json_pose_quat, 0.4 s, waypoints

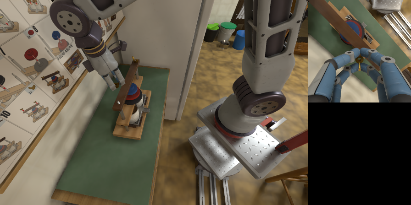R 672 -302 321, -17 -6 -98, -12 99 -4, 0, tips 19 -5 146, 18 7 146, -18 5 146, -18 -8 145. Base. Camera 742 97 688, -31 -53 -79, -86 51 0
{"arm": {"position": [0.672, -0.302, 0.321], "rotation": [0.087, 0.057, -0.994, 0.023], "gripper": 0.000, "thumb": [0.019, -0.005, 0.146], "index": [0.018, 0.007, 0.146], "middle": [-0.018, 0.005, 0.146], "ring": [-0.018, -0.008, 0.145]}, "base": [0.000, 0.000, 0.000]}

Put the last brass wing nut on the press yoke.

{"arm": {"position": [0.695, -0.251, 0.311], "rotation": [0.104, 0.213, -0.971, -0.004], "thumb": [0.018, 0.027, 0.122], "index": [0.018, -0.038, 0.108], "middle": [-0.018, -0.039, 0.108], "ring": [-0.018, 0.035, 0.111]}, "base": [0.000, 0.000, 0.001]}
